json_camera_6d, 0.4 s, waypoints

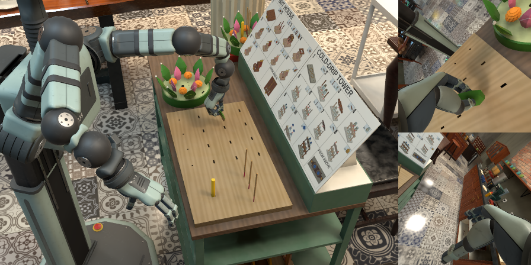R -101 166 961, 2 73 68, 97 15 -18, 81, tips 13 -10 103, 18 89 104, 3 90 105, -11 90 102. L 75 -83 1720, 40 55 73, 83 -55 -4, 7, tips 13 -28 104, 20 -47 105, 6 -47 105, -8 -34 52. Base. Camera 1214, -2 -73 -68
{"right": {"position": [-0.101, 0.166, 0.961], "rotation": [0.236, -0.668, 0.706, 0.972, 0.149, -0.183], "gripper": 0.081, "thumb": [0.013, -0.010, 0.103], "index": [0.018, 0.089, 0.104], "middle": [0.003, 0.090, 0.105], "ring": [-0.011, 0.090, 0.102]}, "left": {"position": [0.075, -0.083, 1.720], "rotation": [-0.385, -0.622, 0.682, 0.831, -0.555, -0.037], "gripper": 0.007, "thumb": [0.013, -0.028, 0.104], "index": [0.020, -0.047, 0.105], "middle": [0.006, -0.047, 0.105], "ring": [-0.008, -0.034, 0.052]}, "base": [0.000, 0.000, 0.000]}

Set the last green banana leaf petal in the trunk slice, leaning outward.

{"right": {"position": [-0.101, 0.166, 0.962], "rotation": [0.236, -0.667, 0.707, 0.972, 0.149, -0.183], "gripper": 0.081, "thumb": [0.013, -0.010, 0.103], "index": [0.018, 0.089, 0.104], "middle": [0.003, 0.090, 0.105], "ring": [-0.011, 0.090, 0.102]}, "left": {"position": [0.065, -0.111, 1.744], "rotation": [-0.748, -0.444, 0.494, 0.600, -0.771, 0.215], "gripper": 0.000, "thumb": [0.013, -0.031, 0.104], "index": [0.019, -0.046, 0.105], "middle": [0.006, -0.044, 0.104], "ring": [-0.008, -0.034, 0.052]}, "base": [0.000, 0.000, 0.000]}
